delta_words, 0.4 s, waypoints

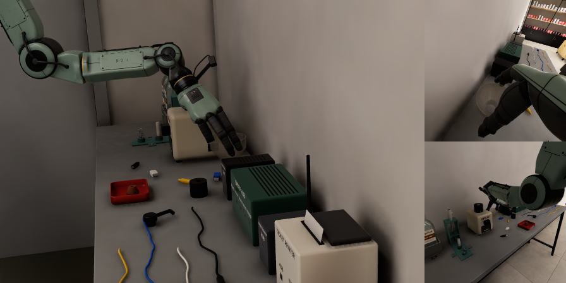R 10 445 1568, 40 91 10, 23 1 -97, 115, tips 19 -11 148, 31 124 149, 8 125 150, -13 49 79. Camera 528, -2 27 96, 100 6 0

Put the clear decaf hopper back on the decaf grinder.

R right 0 close 19t500512501i500489501m500491500r500500500
